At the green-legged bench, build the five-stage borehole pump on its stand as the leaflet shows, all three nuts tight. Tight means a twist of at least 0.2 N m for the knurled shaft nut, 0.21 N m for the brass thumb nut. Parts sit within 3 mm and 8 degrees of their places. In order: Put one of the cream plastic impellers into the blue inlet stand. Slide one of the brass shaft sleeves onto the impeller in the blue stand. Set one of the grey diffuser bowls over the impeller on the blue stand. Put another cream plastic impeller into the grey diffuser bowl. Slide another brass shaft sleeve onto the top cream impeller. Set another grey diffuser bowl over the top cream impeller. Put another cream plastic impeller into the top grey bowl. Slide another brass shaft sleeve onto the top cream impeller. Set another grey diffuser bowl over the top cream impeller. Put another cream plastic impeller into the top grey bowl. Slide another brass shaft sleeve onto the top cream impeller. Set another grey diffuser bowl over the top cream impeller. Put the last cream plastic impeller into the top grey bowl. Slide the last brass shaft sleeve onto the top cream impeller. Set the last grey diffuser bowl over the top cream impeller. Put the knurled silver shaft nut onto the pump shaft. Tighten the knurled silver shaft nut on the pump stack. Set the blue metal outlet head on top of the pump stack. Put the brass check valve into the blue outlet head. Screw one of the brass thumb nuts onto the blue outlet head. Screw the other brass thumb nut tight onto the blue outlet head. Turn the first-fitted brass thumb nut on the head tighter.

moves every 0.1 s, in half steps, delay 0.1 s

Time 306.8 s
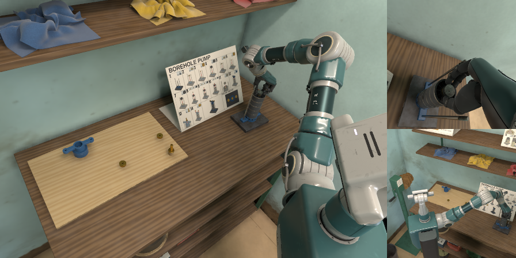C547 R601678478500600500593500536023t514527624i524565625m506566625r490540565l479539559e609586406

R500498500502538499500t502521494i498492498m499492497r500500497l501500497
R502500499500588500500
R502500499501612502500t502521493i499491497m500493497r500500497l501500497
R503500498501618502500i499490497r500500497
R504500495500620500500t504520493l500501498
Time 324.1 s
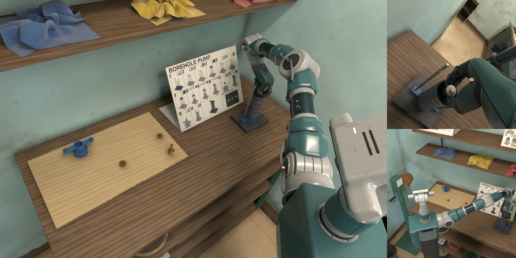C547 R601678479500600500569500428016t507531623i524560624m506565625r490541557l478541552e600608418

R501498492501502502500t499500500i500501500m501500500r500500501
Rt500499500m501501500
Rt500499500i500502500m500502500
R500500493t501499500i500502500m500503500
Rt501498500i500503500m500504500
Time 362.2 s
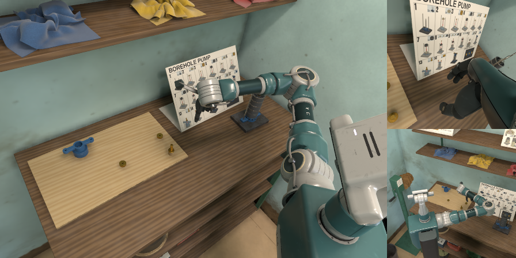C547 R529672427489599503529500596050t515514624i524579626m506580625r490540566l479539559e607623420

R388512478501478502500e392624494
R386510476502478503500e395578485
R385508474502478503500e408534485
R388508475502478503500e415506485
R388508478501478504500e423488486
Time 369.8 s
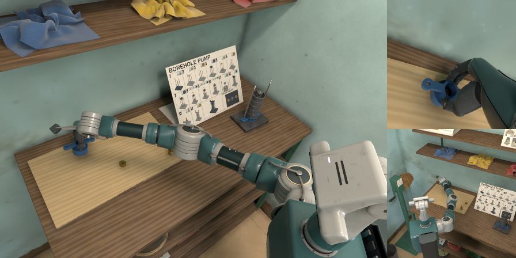C547 R415704408481598491457500590033t515523624i524570626m506572625r490541556l478541551e519661381

R593458534500502500500t502513497i498490498m500496499
R601458538e583512583
R604460538t502513497e587508576
R605458540500502500500
R605458540
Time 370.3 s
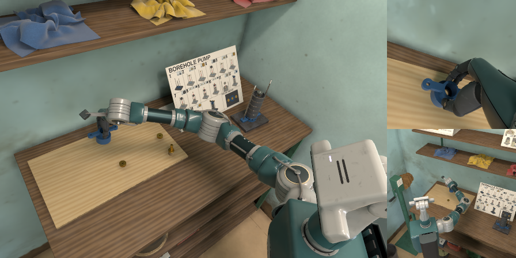C547 R439695417481598492458499591032t515523624i524570626m506571625r490543556l478542551e540663403

R605458540
R607460539499502498500
R607460539
R605458540
R605458540
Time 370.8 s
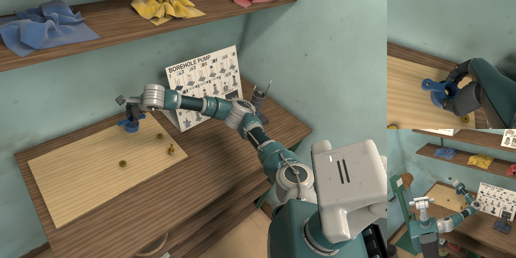C547 R466686427481598492460499592032t515523624i524570626m506571625r490543556l478542551e564659417

R605458540498502501500
R607460539
R607458539500502500500
R605460540
R604458538
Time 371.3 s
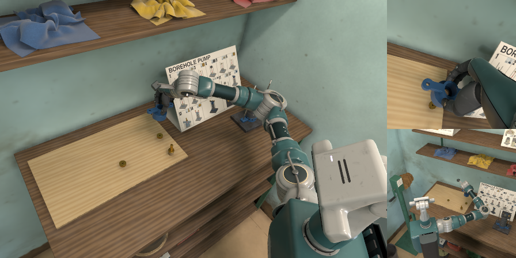C547 R493677437480598492461500592032t515523624i524570626m506571625r490543556l478542551e591651422

R604460538499502498500
R606460537
R606460537500502500500
R607460539e594466466
R605460540500502500500e583476465
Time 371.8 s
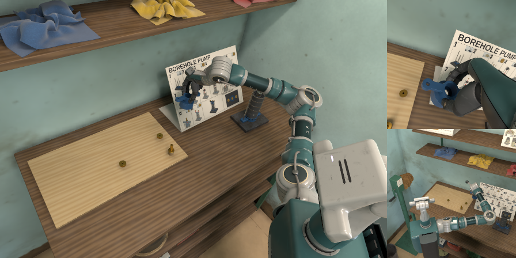C547 R520668448480598492462500593032t515523624i524570626m506571625r490543556l478542551e617640417

R604460538e575482463
R604460538e571486461
R606460537502502499500e565488460
R607460539e561496461
R606462537500502500500
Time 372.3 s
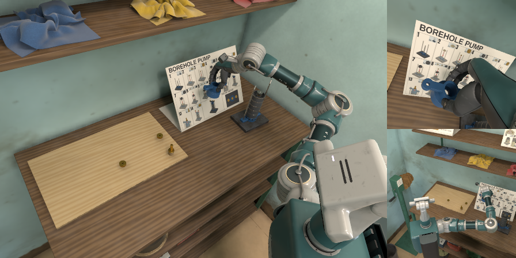C547 R547658458481598493464500593032t515523624i524570626m506571625r490543556l478542551e637635407

R604462538
R604462538499502498500
R604462538
R603468537502502499500e523512481
R603476537e520514483
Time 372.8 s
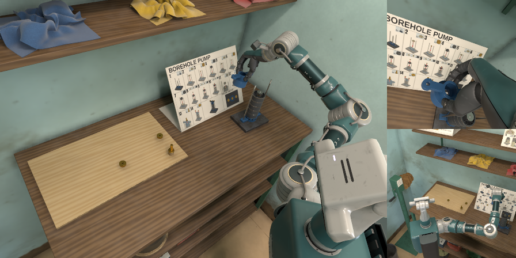C547 R574650468481598492465501594032t515523624i524570626m506571625r490543556l478542551e648634398

R601488538500502500500
R597498536
R580506529500502500500
R560508521t503513497m500496498
R533504511
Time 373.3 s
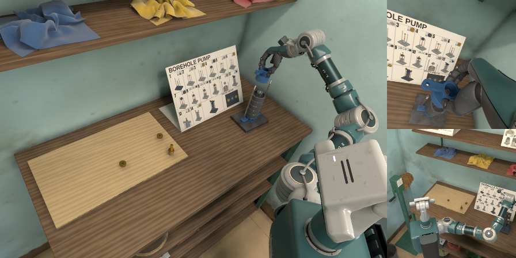C547 R598649477480598492466500594032t515523624i524570626m506571625r490543556l478542551e654637394

R510500503
hold
hold
hold
hold
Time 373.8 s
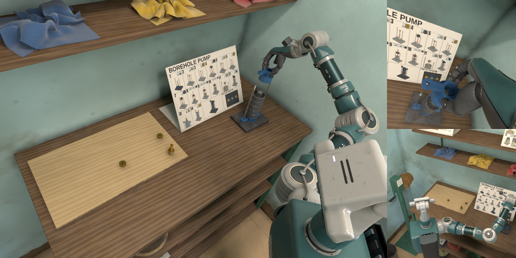C547 R601650478480598493466500594032t516523624i524570626m506571624r490543556l478542551e654637393

hold
R493498497
R490498497
hold
hold
hold
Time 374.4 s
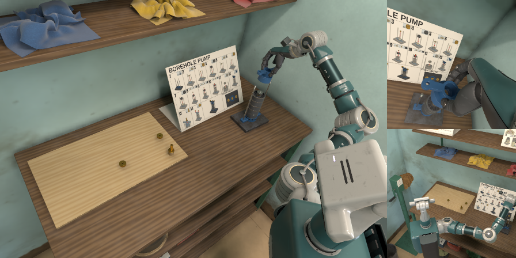C547 R600650478480598493466500594032t516523624i524570626m506571624r490543556l478542551e654637393

R499516496
R501536494499502498500
R501548494
R499546496
R499536496t501513497
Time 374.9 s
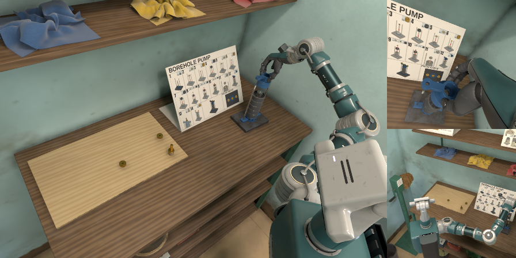C547 R600657478481598492467501594032t516523624i524570626m506571624r490543556l478542551e656640392

R498522497
R499514498e498514504
R499512498e496514505
hold
R498502497
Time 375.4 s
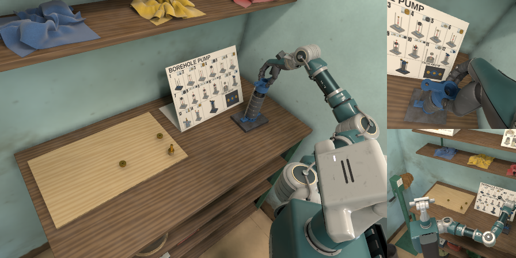C547 R601664478481598492467501594032t515523624i524570626m506571624r490543556l478542551e657643391

hold
hold
hold
R498512497504500502500
R499526496507500503500
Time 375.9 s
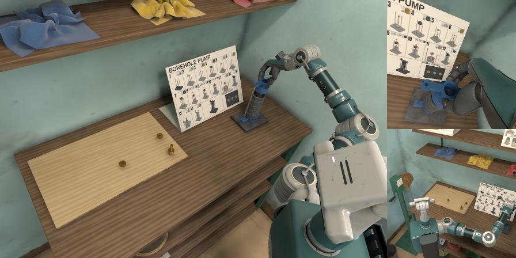C547 R600664478481598492467501594032t515523624i524570626m506571624r490543556l478542551e657643391

R500530497505500504500
R500522497t501510498i499493498m500497499
R499512498t500503500i500498500m500499500
R499504498502500499500t500499500i500501500m500501500
Rt500499500i500501500m500501500
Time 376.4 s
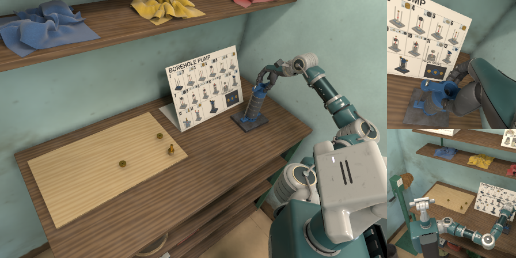C547 R600670478479598495467498594034t515522624i524571626m506572624r490543556l478542551e659647388

Rt500498500i500502500m500502500
Rt500498500i500502500m500503500
Rt500496500i499504500m500504500
Rm500502500
Ri500504500m500500501r500499502l500499501
Ri500502499m500500501r500497503l501498505
